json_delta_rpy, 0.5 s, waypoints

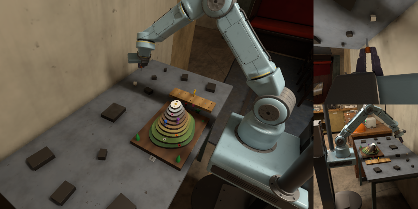R 680 -65 963, 35 -36 -86, 74 68 2, 11. Base. Camera 165 674 1445, 37 -67 -64, -85 -52 5

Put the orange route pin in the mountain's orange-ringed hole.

{"arm": {"position": {"x": -152.1, "y": 103.6, "z": 15.7}, "rotation": {"roll": 0.1, "pitch": 0.3, "yaw": -5.6}, "grip": 0.00}}
